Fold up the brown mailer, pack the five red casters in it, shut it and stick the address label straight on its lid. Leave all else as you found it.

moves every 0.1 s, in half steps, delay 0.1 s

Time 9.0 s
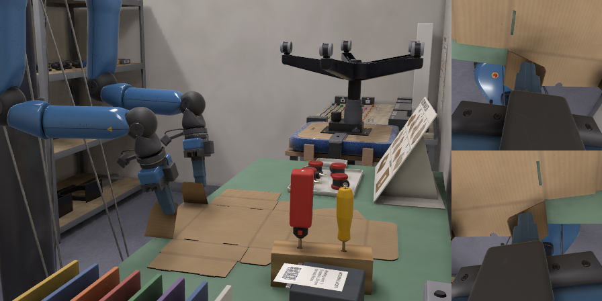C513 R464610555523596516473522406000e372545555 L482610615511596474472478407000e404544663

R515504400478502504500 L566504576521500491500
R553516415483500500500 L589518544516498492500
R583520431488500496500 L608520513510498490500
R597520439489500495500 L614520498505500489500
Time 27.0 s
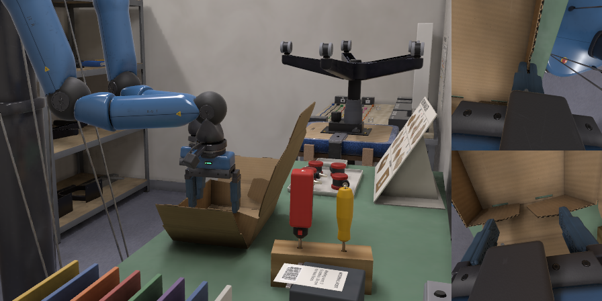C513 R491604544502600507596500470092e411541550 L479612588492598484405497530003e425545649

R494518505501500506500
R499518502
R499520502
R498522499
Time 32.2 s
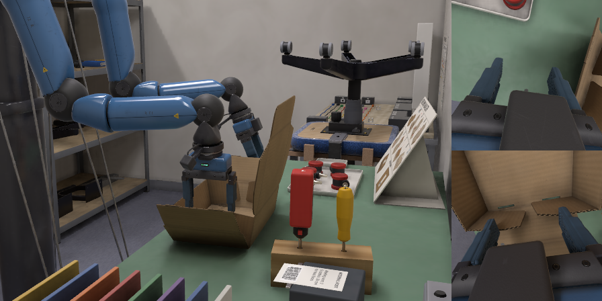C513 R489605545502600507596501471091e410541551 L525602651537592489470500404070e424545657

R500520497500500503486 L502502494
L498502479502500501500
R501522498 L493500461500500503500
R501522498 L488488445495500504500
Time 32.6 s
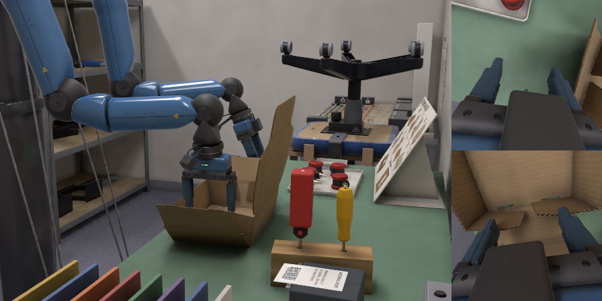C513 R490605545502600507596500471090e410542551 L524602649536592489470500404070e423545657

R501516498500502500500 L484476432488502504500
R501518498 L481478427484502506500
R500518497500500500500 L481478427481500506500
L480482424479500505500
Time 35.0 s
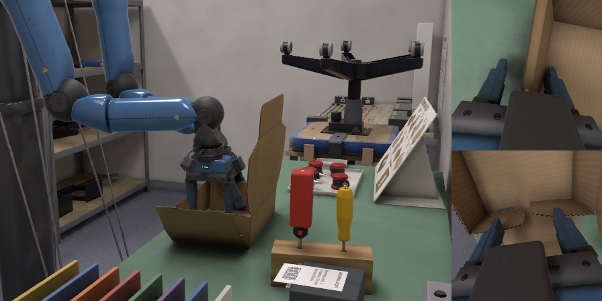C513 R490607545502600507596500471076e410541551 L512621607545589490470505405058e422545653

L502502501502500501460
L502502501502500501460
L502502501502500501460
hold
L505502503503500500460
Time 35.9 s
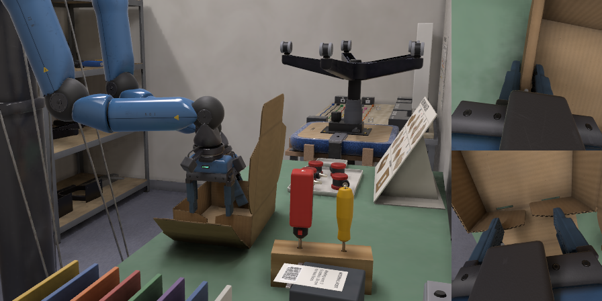C513 R490607545503600507596499470077e410541551 L512621607543589487470501405016e421545654

L501504498502500501492
L503502500500500500477
L503502500
hold
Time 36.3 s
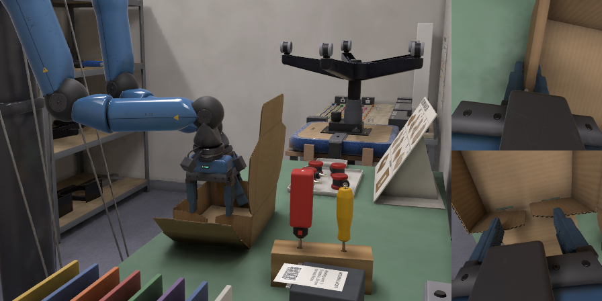C513 R490607545503600507596499471077e410542551 L512621607542590487470500405013e422545654

hold
hold
L502502497498500499500
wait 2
L502506497498502499508
L502510497
L502516497
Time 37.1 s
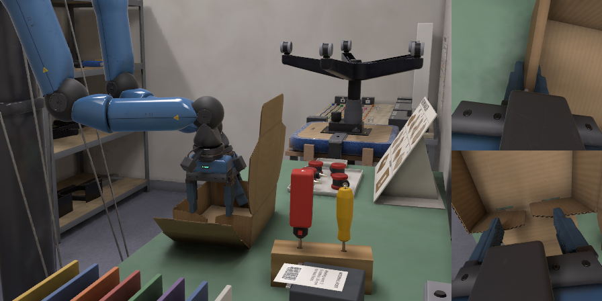C513 R490607545503600506596499471077e410541551 L512621607542590487470500404013e422545654

L502522497
L501524498500500500508
L501526498
hold
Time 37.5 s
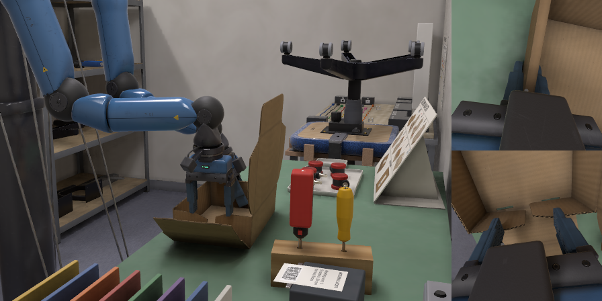C513 R490607545503600507596499471076e410541551 L512622607543590487470501404014e422545653

hold
L501524498498502499510
L501524498498502499504
L503522500500500497500
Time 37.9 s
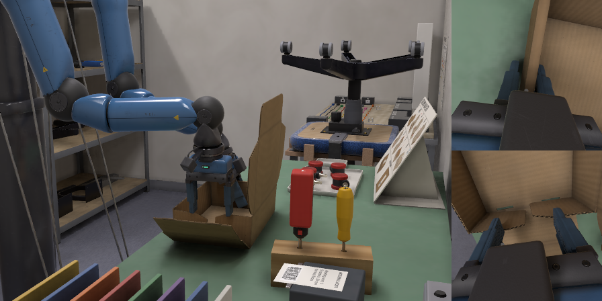C513 R490607545503600507596499471076e410541551 L512622607542590487469500405024e422545653

hold
hold
hold
R498490499500502500500
R498466496500506500494
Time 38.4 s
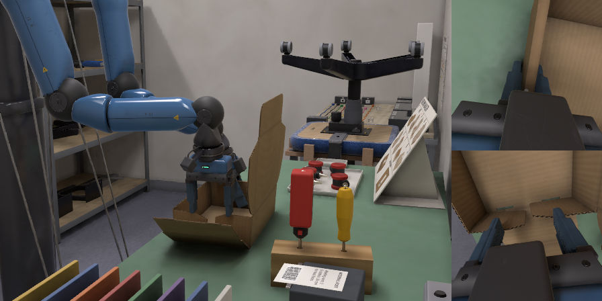C513 R490607545503600507596499470076e410541551 L512622607541590487469500405018e423545653

R506452487501516496500
R509458477500528493500
R512468472500534490500
R512476472500536490500
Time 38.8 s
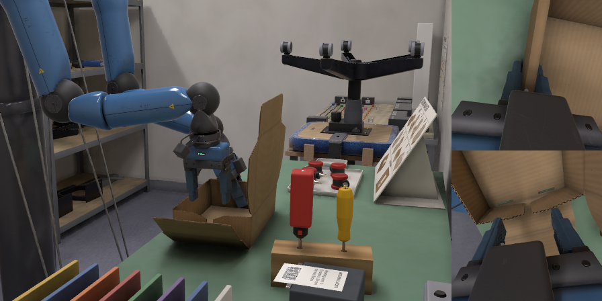C513 R490598542506600506591497459070e407542551 L512622607541590487469500405018e423545653

R511478471500536493500
R511478471500534493500
R511478471500534490500
R509480470500534490500
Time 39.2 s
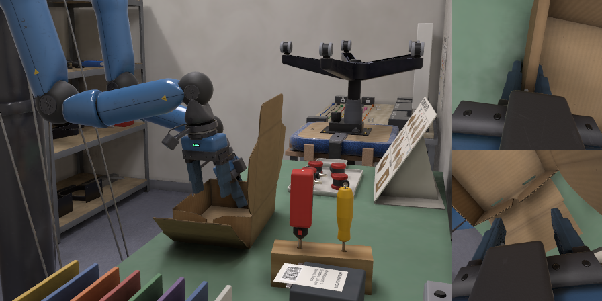C513 R491592536515599503576490436070e405543550 L512622607541590487469500405018e423545653

R509478470499534492500
R509480470499536492500
R506482467501536491500
R502484462501534491500
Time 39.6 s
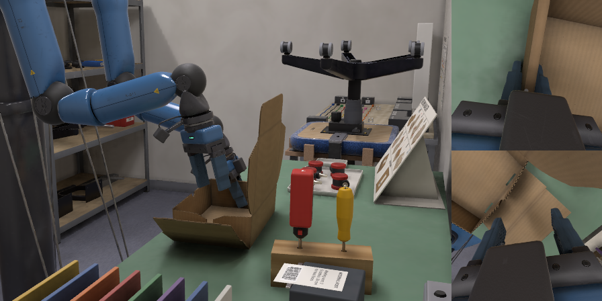C513 R492586529523597497555485418070e403543550 L512622607541590487469500405018e423545653

R497488456503534492500
R491492450504534491500
R482500438506534492500
R475506431509534491500
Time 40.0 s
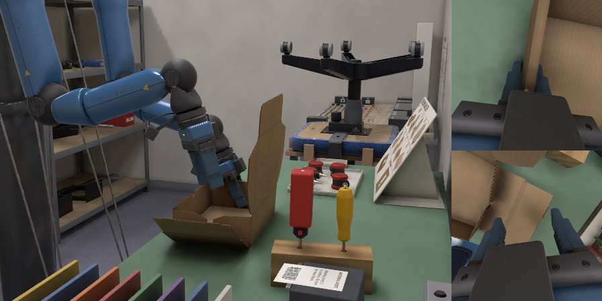C513 R491583520528596493530484406070e400544549 L512622607541590487469500405018e423545653

R472508429509534491500
R471506428509534491500
R471508428509534491500
R471516430509532491500
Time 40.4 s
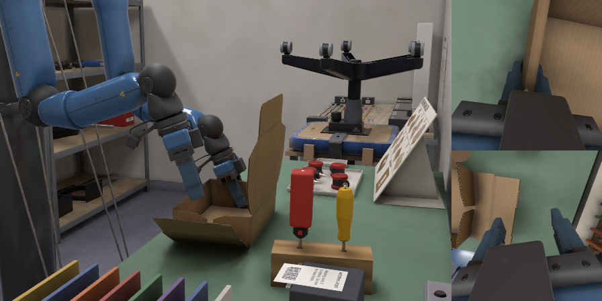C513 R483584504533594491503490401070e396544547 L512622607541590487469500405018e423545653

R478544448507528493500
R486574468506524495500
R492594487507520497500
R497602498506516499500
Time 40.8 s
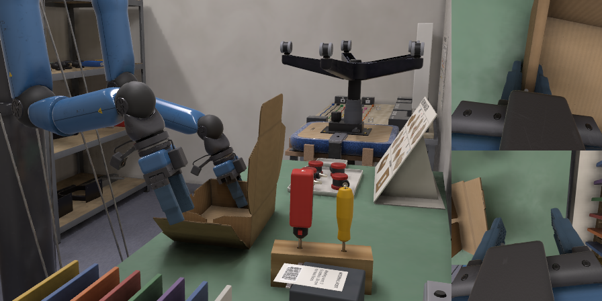C513 R477595492537592489479497402070e393545547 L512622607541590487469500405018e423545653

R499590502503512500500
R499570502503508500500
R502540501
hold
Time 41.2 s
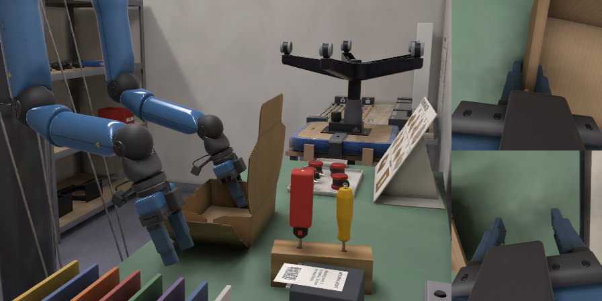C513 R476612493536593489471500404070e393545547 L512622607541590487469500405018e423545653

hold
hold
R503502500
R506504499
hold
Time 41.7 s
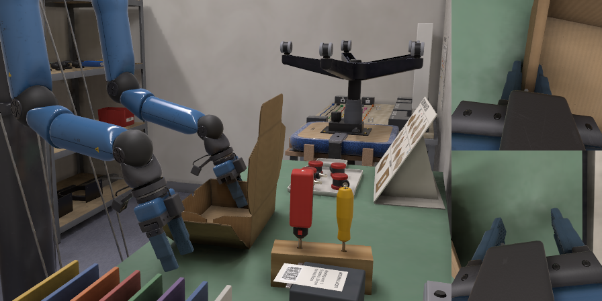C513 R476613493537592489471500404070e393545547 L512622607541590487469500405018e423545653

R506504499
hold
hold
R509502519499502502500
R514498539
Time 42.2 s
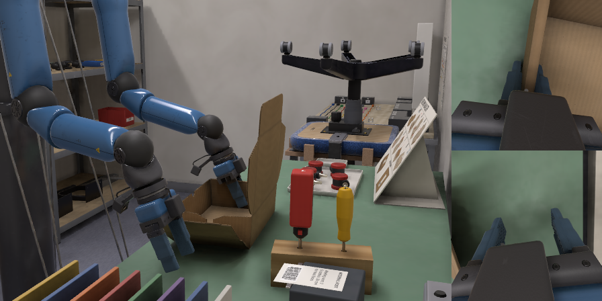C513 R477613493537592489471500404070e394545547 L512622607541590487469500405018e423545653

R517482552503500500500
R521462557506500499500
R521452557508500499500
R519450556508500499500
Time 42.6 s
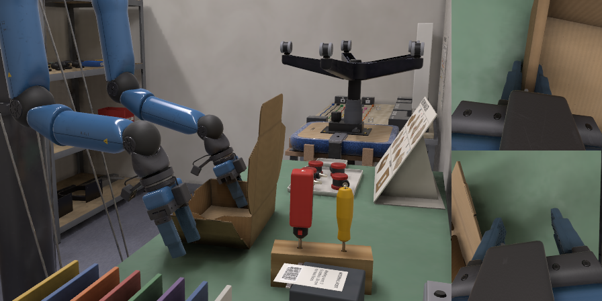C513 R480607505537593491470502405070e390545551 L512622607541590487469500405018e423545653

R521450557508500499500
R522454559511500498500
R524468566518498496500
R528482574522498493500
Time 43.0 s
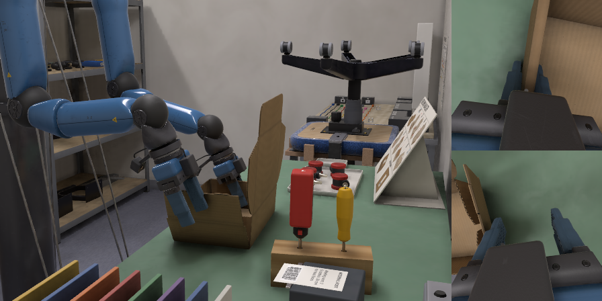C513 R483597516538592496470508405070e389545552 L512622607541590487469500405018e423545653

R529494580525500493500
R528502579526500491500
R524512563521500491500
R519518550515500493500
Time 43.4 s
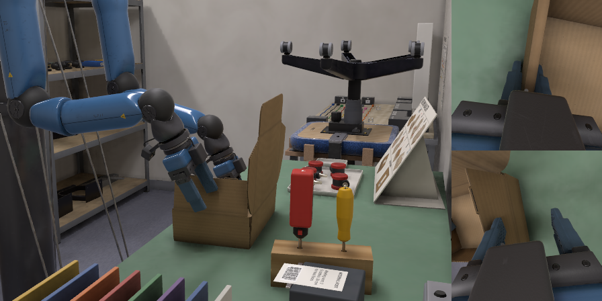C513 R489595533544589512471526408070e388545553 L512622607541590487469500405018e423545653

R516524543508500496500
R514528539502500497500
R513534534500500497500
R512540531500500497496
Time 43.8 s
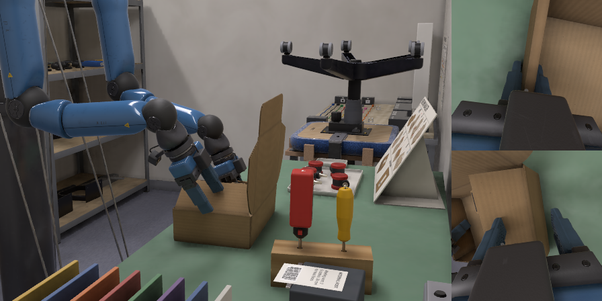C513 R492600544548586517472533410070e387545553 L512622607541590487469500405018e423545653

R511542525496500499500
R509546519487502501487
R504550508478502504500
R502552497471500506500
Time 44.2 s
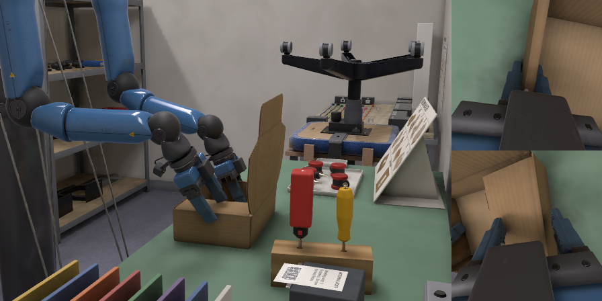C513 R494609549549587510471527408067e388545554 L512622607541590487469500405018e423545653

R499548484468500507500
R499548474467500508500
R500538473470500508500
R500528476477500508500
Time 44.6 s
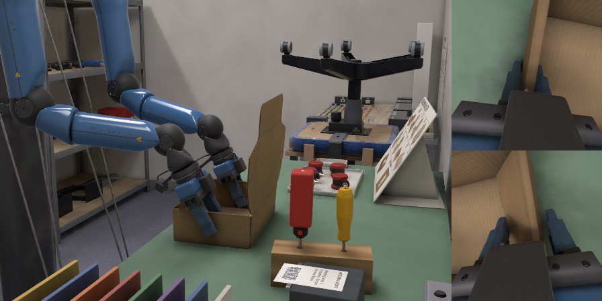C513 R493618546545589492470506405057e390545554 L512622607541590487469500405018e423545653

R500516486487500505500
hold
hold
R502502497500500500460
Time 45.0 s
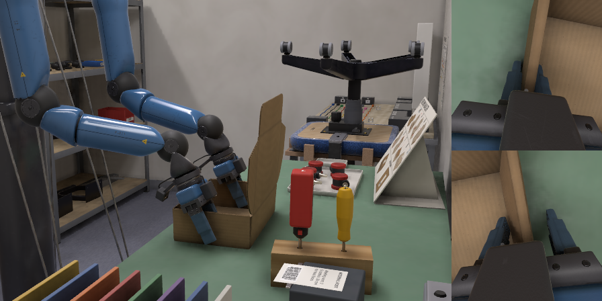C513 R492621543542589482471494405057e392545554 L512622607541590487469500405018e423545653

R502502497500500500460
R504502498500500500460
hold
hold
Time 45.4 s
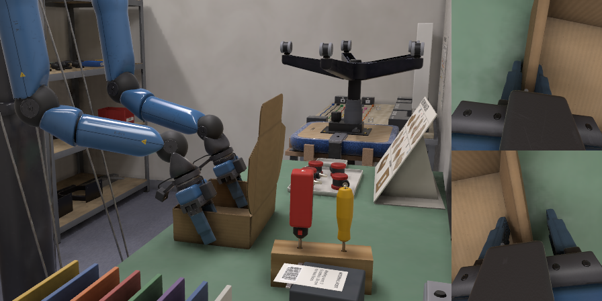C513 R492621543542589482471495405057e392545554 L512622607541590487469500405018e423545653

R502502497499500502460
R501504491498500503465
hold
hold
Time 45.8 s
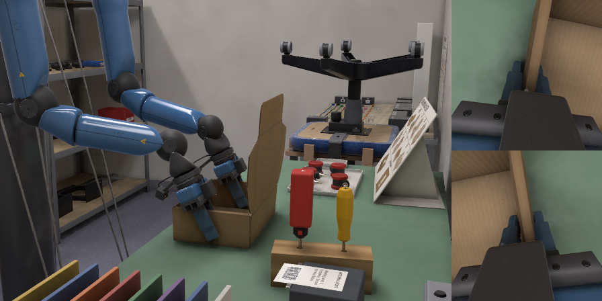C513 R492621543543589485471497404022e392545554 L512622607541590487470501405018e423545653

R503506500494502501500
R503504502497502500500
R503504502500500500500
R503502502501500498500
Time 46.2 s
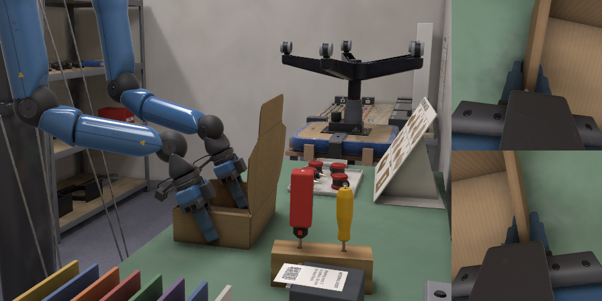C513 R492621542542589486470499404013e392545554 L512622607541590487469500405018e423545653

hold
hold
R505506503501500498508
R505512503
R505518503
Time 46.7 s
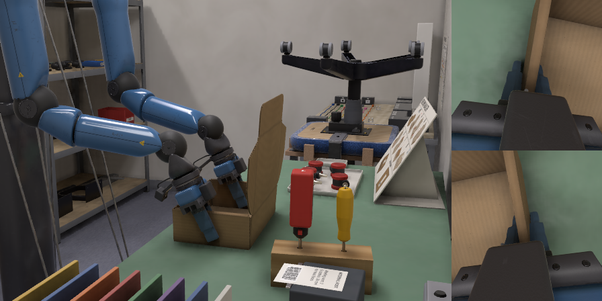C513 R492621542543589486470499404013e391545554 L512622607541590487469500405018e423545653

R503522502500500500500
R503524502500500500508
R503526502
R503524502
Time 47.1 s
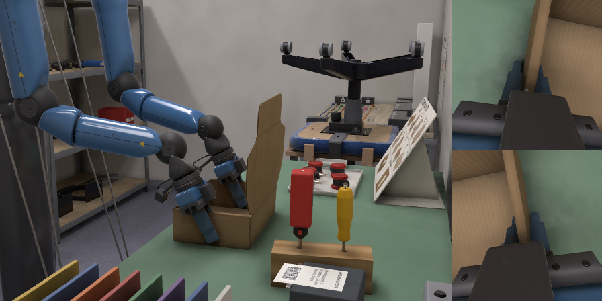C513 R492622542543589486470499405014e392545554 L512622607541590487469500405018e423545653

hold
hold
hold
R503524502500500500510
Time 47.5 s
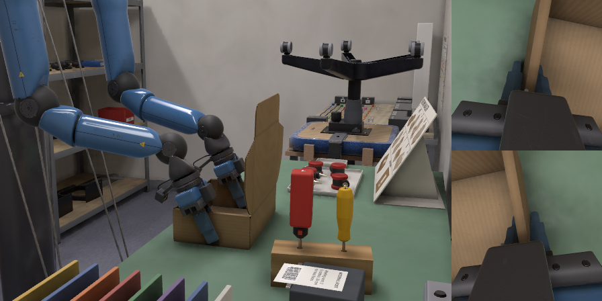C513 R492622542542589486470500405014e392545554 L512622607541590487469500405018e423545653

R503524502500500500504
hold
R504524501500500497500
R504522501
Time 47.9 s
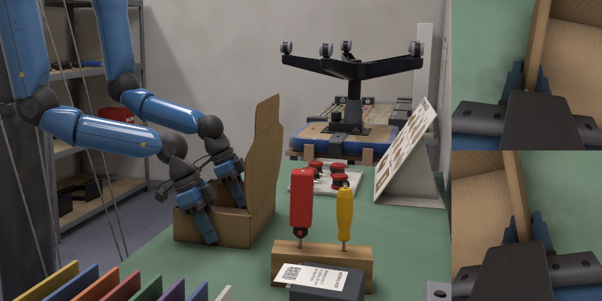C513 R492622542542590487471500404018e393545554 L512622607541590487469500405018e423545653

hold
hold
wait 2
R504500501497502498517 L500498503498498496540
R506474499 L500470503501498496540
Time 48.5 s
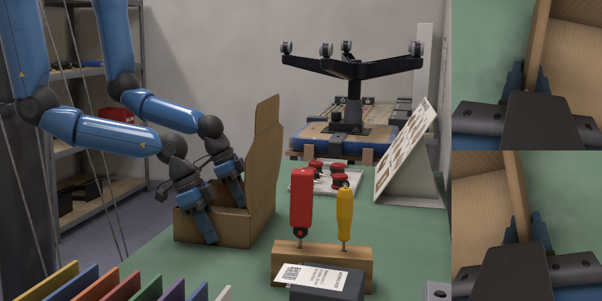C513 R492622543542590488471500404018e393545554 L512622607541590487469500405018e423545653

R507438497499502494500 L507434500501498496540
R501410496 L508410506500498497540
R489404485504500498500 L518416530500496503540
R485410470508500499500 L532438555500494510540
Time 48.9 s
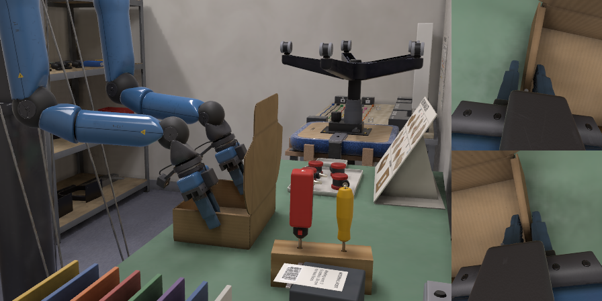C513 R493611542543590487470500405018e389545554 L513610608542590488471501404032e420545655

R480430449514498498500 L548470571497490515500
R476446434518498498500 L555496581498488516500
R474452425520500497500 L556514584500488514500
R473452427520502497500 L554524583501486513500
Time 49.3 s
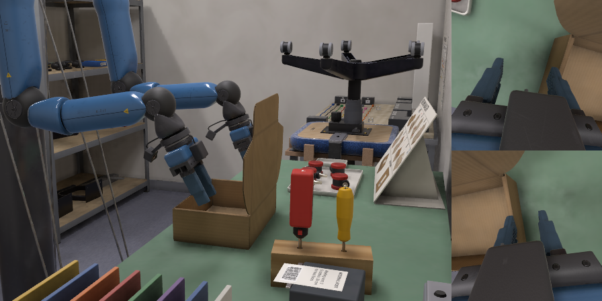C513 R488594532544590496471511405035e385545554 L522602622534594490478498403072e427545654

R474456440518500496500 L554530580505482511500
R481464454514500498500 L558530573507480507500
R490482476508500499500 L572520561507478505500
R499496492 L584508547505478503500
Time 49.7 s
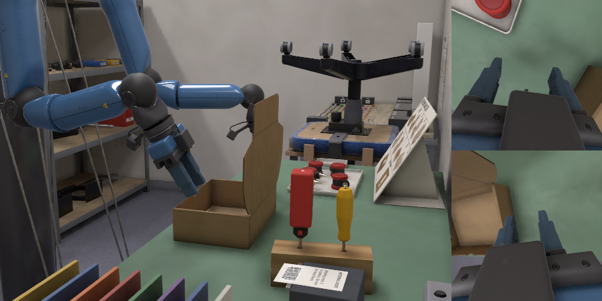C513 R483583518547588509471525408035e387545552 L537609641526596497492499400072e446540654

L579500534504482501500
L561496524504488498500
L531496512502494497500
R497498500 L508496503
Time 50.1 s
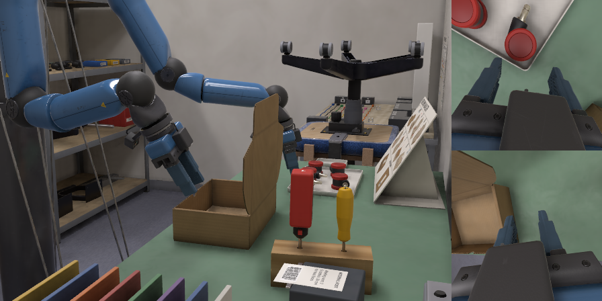C513 R483584517547588510471526408035e387545552 L552609648526597502504501400072e459534653

hold
hold
hold
hold
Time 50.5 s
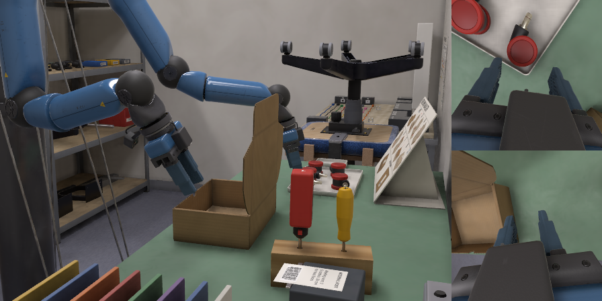C513 R482583518547588510471526408035e387545552 L553608648527596503505502400072e460534653

L499502502
R497500500 L496500502
hold
hold
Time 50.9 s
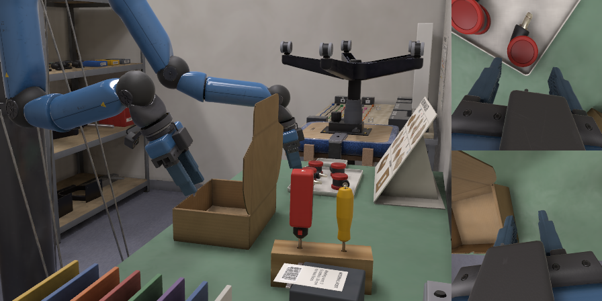C513 R483584518547588510471526408035e387545552 L553609648527596503504502400072e459534654

hold
hold
L515502506501496498500
L531506512502492497500
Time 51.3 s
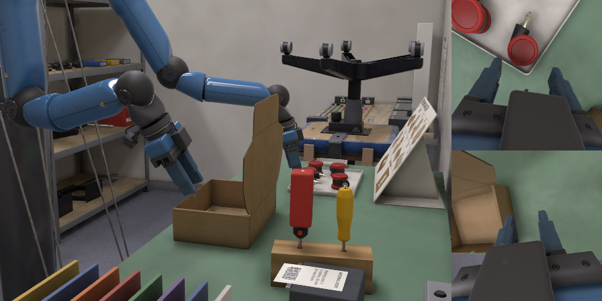C513 R482583518547588510471526408035e387545552 L553609648527596503505502400072e461533653

L534518514501492496500
L528532512498494496500
L514536508498496496500
L503532502498496496500
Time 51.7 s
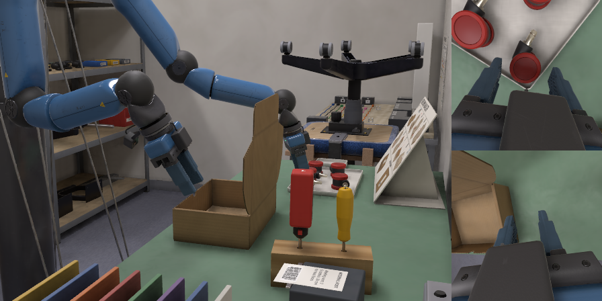C513 R482584518547588510471526408035e387545552 L559613651529596504510502401072e467529654

L500524500
L498516499
L498508499
hold
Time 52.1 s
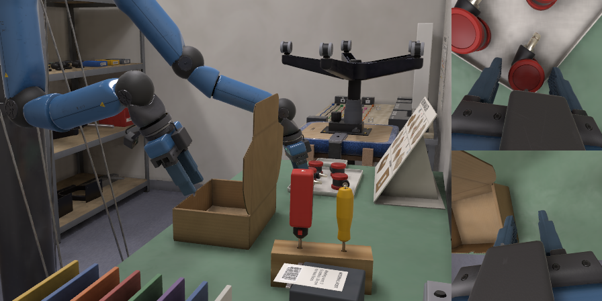C513 R482583518547588510471526408035e387545552 L560619651530595504512500401072e471526654

hold
L500500500500500500468
hold
hold
hold
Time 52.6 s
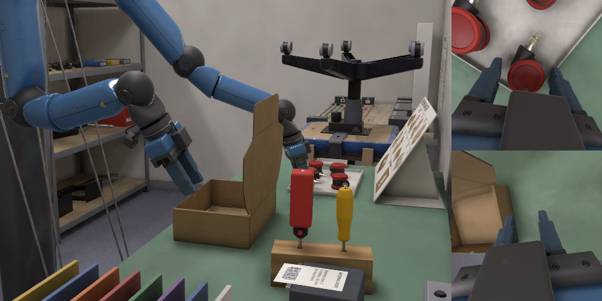C513 R482584518547588510471526408035e387545552 L560619651531595504512500401072e471526654

hold
hold
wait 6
L499498502
hold
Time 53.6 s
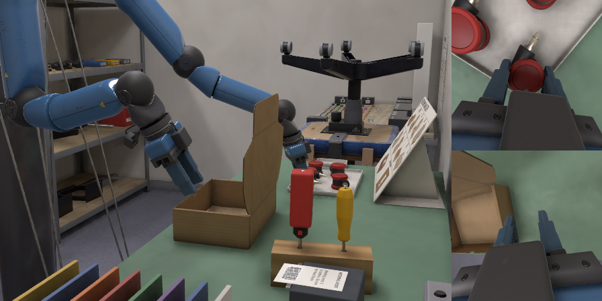C513 R482584518547588510471526408035e387545552 L560619651531595504512500401049e471526654

hold
hold
L497474500499500502500
L491450499499502504500
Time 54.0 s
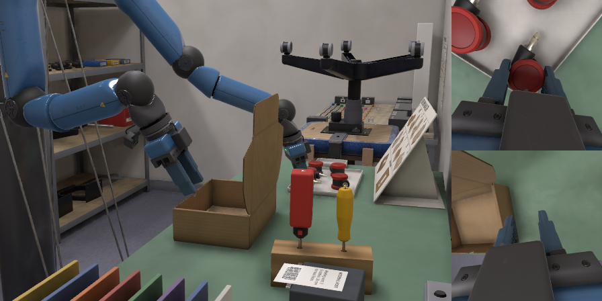C513 R482584518547588510471526408035e387545552 L560618651530595504512500401049e471526654

L465440495503508510500
L435438488505514513500
L412450479506520516500
L400466471507524517500
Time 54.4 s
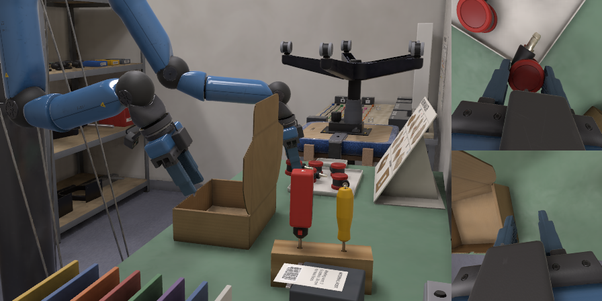C513 R482584518547588510471526408035e387545552 L550605650523597504504503400049e459534654

L400476458504528515500
L405476447501532513500
L414474434497532508500
L424472424493534503500
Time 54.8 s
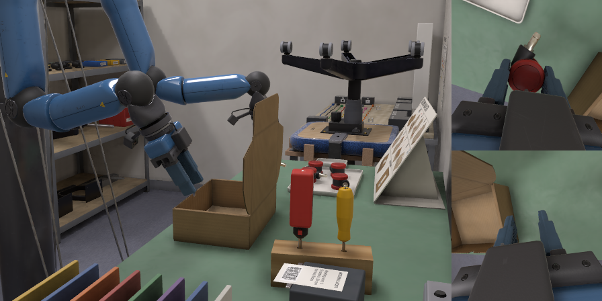C513 R482584518547588510471526408035e387545552 L528599640515599503481505402049e443541653

L433474415492534501500
L440476408491532499500
L450482401492528497500
L459490395492526497500
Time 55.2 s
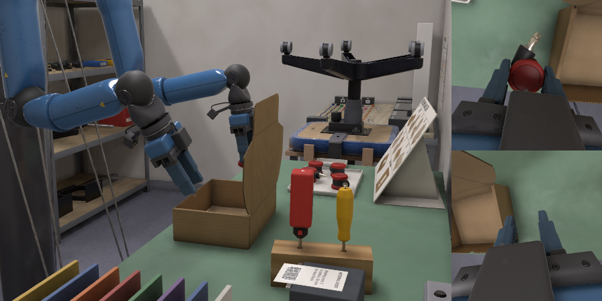C513 R482583518547588510471526408035e387545552 L514593621515599494458501409049e431544652

L470498390493524495500
L477506391496522495500
L483514390496524495500
L486518389493526495500
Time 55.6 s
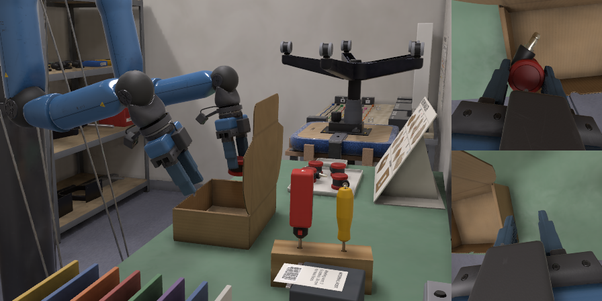C513 R482584518547588510471526408035e387545552 L507594594517598487441500420049e431543647

L487520390493526495500
L490524390495528494500
L492532391493528493500
L493538397493526493500
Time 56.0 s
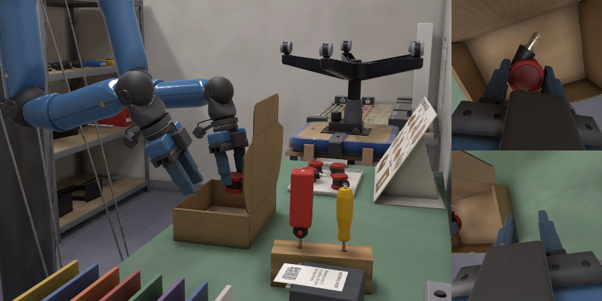C513 R482584518547588510471526408035e387545552 L504600571518596479425500433049e436541638

L495550413495520494500
L499562436495512497500
L501562464
L503552485498500499500
